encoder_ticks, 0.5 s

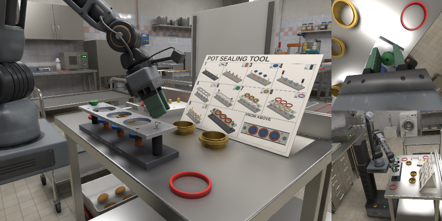R joints 47 8 125 -3 22 5, 349 -320 140, 27 -33 -90, -76 -64 0, 30. Torso joints 519. Base. Camera 24 -754 273, 60 76 -24, 78 -62 -1
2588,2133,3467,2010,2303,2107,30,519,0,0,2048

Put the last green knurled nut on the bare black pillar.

2588,2151,3476,2006,2276,2112,22,519,0,0,2048
